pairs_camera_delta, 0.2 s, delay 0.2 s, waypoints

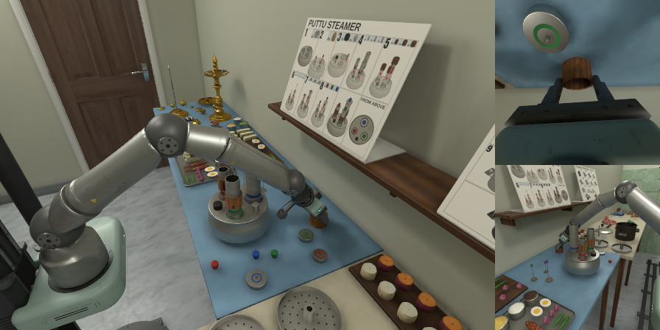R 241 167 910, 52 53 67, -52 -43 74, 58. Base. Camera 1510, -4 -85 -52

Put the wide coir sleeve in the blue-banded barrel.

position x=-1 y=-21 z=-14 rotation rx=+0.0 ry=+0.1 rz=-0.4 grip=-4 | base forward=+0 left=+0 turn_left=+0.0
